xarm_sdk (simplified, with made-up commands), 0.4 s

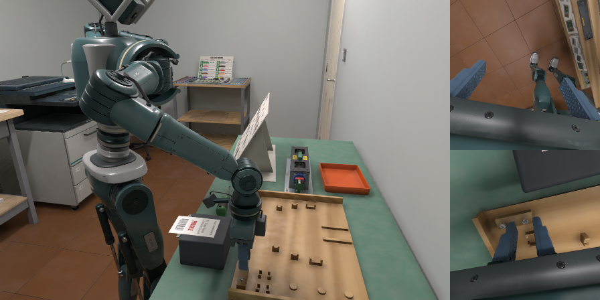R 46 -618 51, 0 0 -100, 77 64 0, 24. L 367 327 270, 0 0 -100, 0 -100 0, 110. Base. Camera -343 -1042 532, 58 73 -35, 78 -62 -1
right.set_servo_cartesian([45.6, -618.4, 51.2, 180.0, 0.4, 129.7])
right.set_gripper_position(187)
left.set_servo_cartesian([367.0, 327.5, 270.1, 179.9, -0.1, 0.0])
left.set_gripper_position(850)
base.move(0.0, 0.0, 0.0)

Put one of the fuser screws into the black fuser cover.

right.set_servo_cartesian([45.3, -618.1, 47.1, 180.1, 0.1, 129.6])
left.set_servo_cartesian([367.2, 327.6, 270.4, 179.9, -0.1, 0.0])
base.move(0.1, 0.1, 0.0)
